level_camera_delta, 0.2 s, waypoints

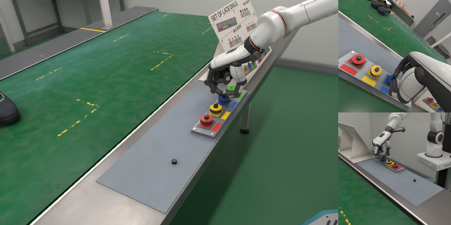R 158 515 875, -1 100 1, -85 -1 53, 0, tips 24 49 154, 27 79 155, 9 63 91, -14 60 81, -31 59 73. Camera 551, -3 55 84, 100 6 0

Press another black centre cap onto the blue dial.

R502516499499500499501t501505499i500496499m500500500r500500500l501500500
